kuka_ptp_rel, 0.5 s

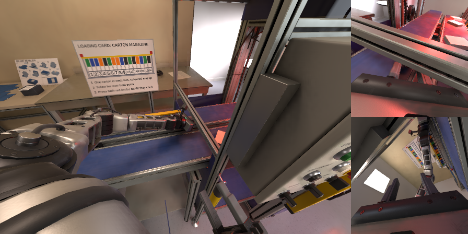R joints 17 45 -83 132 -103 -28 56, 252 43 1054, 47 84 26, -24 40 -88, 57. L joints 48 51 -73 80 -16 -11 -99, 627 271 918, 88 -28 -38, -34 -93 -11, 36. Torso joints 486. Base. Head 36 38. Camera 110 51 1372, 64 46 -61, 59 -81 0

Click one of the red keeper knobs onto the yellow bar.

L: PTP_REL {A1 0.45, A2 -0.59, A3 -0.24, A4 -1.03, A5 0.10, A6 0.45, A7 -0.05}
L: GRIP(14.4)
